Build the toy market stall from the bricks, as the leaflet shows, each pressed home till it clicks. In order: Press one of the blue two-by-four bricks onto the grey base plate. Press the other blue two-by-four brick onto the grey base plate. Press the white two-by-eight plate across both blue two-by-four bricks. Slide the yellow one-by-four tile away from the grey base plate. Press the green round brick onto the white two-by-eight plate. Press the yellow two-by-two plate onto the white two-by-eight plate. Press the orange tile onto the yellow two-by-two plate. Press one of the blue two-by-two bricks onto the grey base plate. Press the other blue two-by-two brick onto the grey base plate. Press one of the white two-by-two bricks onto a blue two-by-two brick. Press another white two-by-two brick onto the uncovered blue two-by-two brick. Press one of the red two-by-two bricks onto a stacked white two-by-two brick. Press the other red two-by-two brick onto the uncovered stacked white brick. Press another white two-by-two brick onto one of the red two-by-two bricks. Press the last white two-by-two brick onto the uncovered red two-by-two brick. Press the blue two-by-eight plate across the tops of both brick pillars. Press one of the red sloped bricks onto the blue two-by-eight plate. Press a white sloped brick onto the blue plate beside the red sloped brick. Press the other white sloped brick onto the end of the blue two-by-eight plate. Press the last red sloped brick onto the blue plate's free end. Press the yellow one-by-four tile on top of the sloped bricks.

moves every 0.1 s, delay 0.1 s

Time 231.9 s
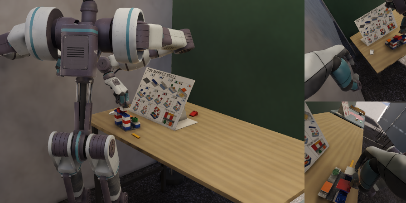C519 R460675739510599508556501417009t524537634i527576636m509556579e541588756 L374648805505599488417498444023t524472633i525412635m508445593e272597715

hold
hold
hold
hold
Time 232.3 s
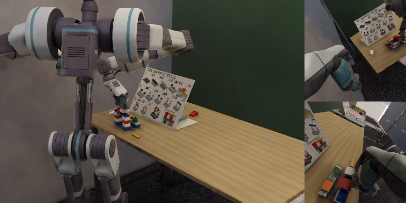C519 R460677739509599509556502417009t524537634i527576636m509556579e540589756 L375648804505599488417498444023t524472633i525412635m508445593e272597715

hold
hold
R500502504500501501500
R499504507
